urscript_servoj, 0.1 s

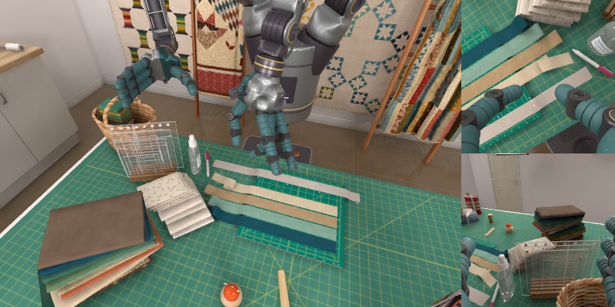R joints 50 36 1 133 107 74 -97, 644 -351 269, 91 40 -7, 40 -92 -1, 202, tips 0 -119 232, 37 116 235, 0 116 235, -37 116 235. L joints -35 42 -23 113 -6 13 80, 700 -20 165, 32 -14 -94, -53 -85 -6, 51, tips 0 42 232, 37 -161 210, 0 -37 234, -37 -161 210. Torso joints 246. Camera 1299 134 718, -68 -23 -69, -32 95 0
servoj([0.8680, 0.6230, 0.0225, 2.3212, 1.8754, 1.2905, -1.6973]) # right
rq_move(0) # right
set_thumb([0.000, -0.119, 0.232]) # right
set_index([0.037, 0.116, 0.235]) # right
set_middle([0.000, 0.116, 0.235]) # right
set_ring([-0.037, 0.116, 0.235]) # right
servoj([-0.6129, 0.7388, -0.4049, 1.9735, -0.1090, 0.2214, 1.3883]) # left
rq_move(190) # left
set_thumb([0.000, 0.042, 0.232]) # left
set_index([0.037, -0.161, 0.210]) # left
set_middle([0.000, -0.037, 0.234]) # left
set_ring([-0.037, -0.161, 0.210]) # left
set_torso([0.246])

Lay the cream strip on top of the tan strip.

servoj([0.8687, 0.6230, 0.0218, 2.3206, 1.8722, 1.2910, -1.6959]) # right
servoj([-0.6808, 0.8004, -0.4606, 1.9352, -0.0730, 0.2467, 1.4655]) # left
rq_move(189) # left
set_index([0.037, -0.165, 0.206]) # left
set_middle([0.000, -0.039, 0.234]) # left
set_ring([-0.037, -0.165, 0.206]) # left
